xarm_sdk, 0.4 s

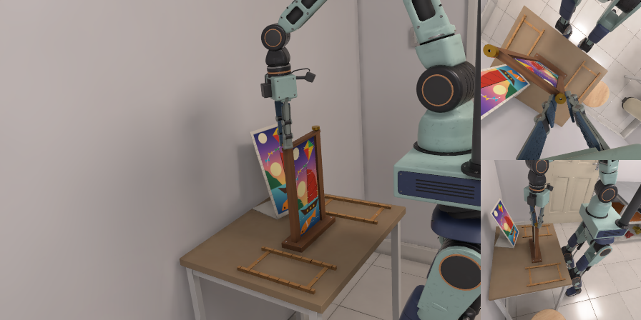R 428 94 338, 0 0 -100, -78 62 0, 24. Base. Camera -257 1105 703, 61 -72 -32, -78 -61 -12
arm.set_servo_cartesian([428.4, 93.8, 338.3, -180.0, 0.1, -128.5])
arm.set_gripper_position(145)
base.move(0.0, 0.0, 0.0)

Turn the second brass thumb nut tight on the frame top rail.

arm.set_servo_cartesian([427.0, 93.2, 339.3, -179.9, 0.2, -128.8])
arm.set_gripper_position(238)
